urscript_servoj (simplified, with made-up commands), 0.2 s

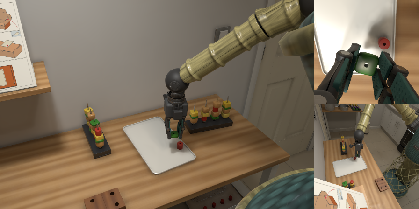R joints 131 29 26 106 -57 -47 65, 732 -233 118, 1 1 -100, -38 -92 -1, 32. Torso joints 681. Base. Camera 30 260 814, 72 -42 -55, -50 -86 1
servoj([2.2912, 0.5081, 0.4501, 1.8516, -0.9910, -0.8193, 1.1371])
rq_move(182)
set_torso([0.681])
set_base([0.000, 0.000, 0.0000])

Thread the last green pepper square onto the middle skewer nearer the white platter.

servoj([2.3162, 0.5720, 0.4494, 1.7971, -0.9733, -0.9009, 1.0069])
rq_move(185)
set_torso([0.680])
set_base([0.000, 0.000, 0.0002])
